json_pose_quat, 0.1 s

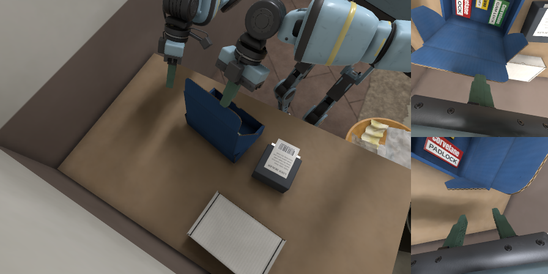R 698 -174 236, 48 20 -85, 51 72 46, 50. L 647 21 300, 52 7 -85, -15 99 -1, 0. Base. Camera 865 256 818, -21 -34 -92, -79 61 -5
{"right": {"position": [0.698, -0.174, 0.236], "rotation": [0.199, 0.324, 0.907, 0.183], "gripper": 0.050}, "left": {"position": [0.647, 0.021, 0.300], "rotation": [0.270, -0.076, 0.960, 0.015], "gripper": 0.000}, "base": [0.000, 0.000, 0.000]}

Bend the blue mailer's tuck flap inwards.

{"right": {"position": [0.699, -0.174, 0.236]}, "left": {"position": [0.630, 0.019, 0.284], "rotation": [0.261, -0.075, 0.962, 0.017], "gripper": 0.001}}
